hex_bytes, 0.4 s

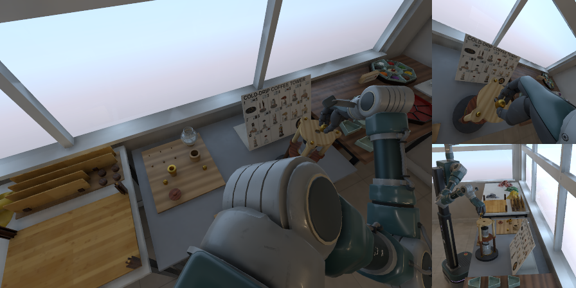R 367 475 431, 0 100 -1, 11 1 99, 13, tips 15 32 124, 24 62 125, 6 59 125, -10 43 56, -22 42 51. Base. Head -61 53. Camera 844, 0 80 60, 100 0 0

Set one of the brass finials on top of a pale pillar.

4D191D87E7EC804891FFF800800800800800800800800800800800800800800800800800800800800
